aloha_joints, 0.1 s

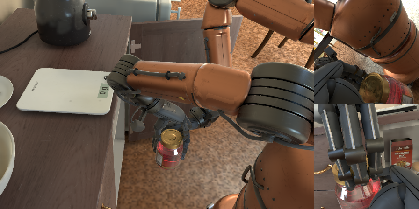R joints 37 60 5 133 -42 -65 33, 417 -139 258, 34 77 -54, 92 -40 1, 61, tips 14 2 105, 18 76 105, 3 76 105, -11 74 102. L joints -22 83 20 49 -14 91 -134, 421 -139 321, -1 0 -100, 100 4 -1, 51, tips 13 -11 104, 16 -75 106, 3 -73 105, -10 -71 102. Torso joints 11. Camera 545 310 845, -13 -73 -67, -99 11 7
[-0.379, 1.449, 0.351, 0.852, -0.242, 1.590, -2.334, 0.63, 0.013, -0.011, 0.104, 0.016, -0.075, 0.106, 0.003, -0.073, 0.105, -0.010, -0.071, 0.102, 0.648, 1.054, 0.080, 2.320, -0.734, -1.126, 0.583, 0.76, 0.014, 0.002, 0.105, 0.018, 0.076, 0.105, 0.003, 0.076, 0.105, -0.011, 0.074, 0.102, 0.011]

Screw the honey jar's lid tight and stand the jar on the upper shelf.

[-0.385, 1.457, 0.353, 0.839, -0.250, 1.610, -2.357, 0.45, 0.007, -0.052, 0.089, 0.017, -0.056, 0.106, 0.006, -0.053, 0.101, -0.010, -0.066, 0.102, 0.651, 1.042, 0.077, 2.307, -0.766, -1.095, 0.608, 0.57, 0.012, 0.049, 0.093, 0.017, 0.049, 0.102, 0.004, 0.062, 0.103, -0.010, 0.069, 0.102, 0.011]
